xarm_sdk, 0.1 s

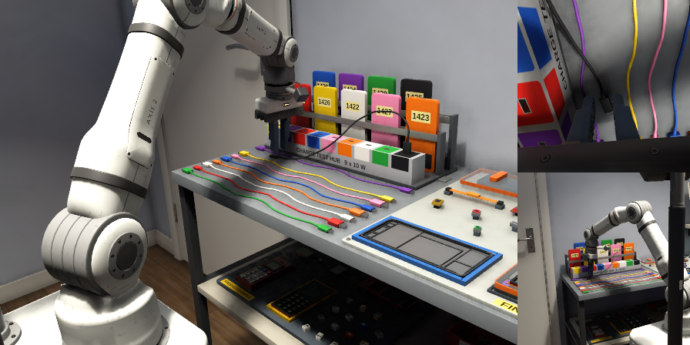R 619 181 815, 0 9 -100, -99 13 1, 19. Base. Camera -181 -621 1152, 63 70 -34, 72 -69 -7
arm.set_servo_cartesian([618.8, 181.2, 815.1, 179.6, 4.9, -97.5])
arm.set_gripper_position(146)
base.move(0.0, 0.0, 0.0)

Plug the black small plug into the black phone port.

arm.set_servo_cartesian([618.9, 189.3, 810.9, 179.6, 4.9, -97.4])
base.move(0.1, 0.0, 0.0)
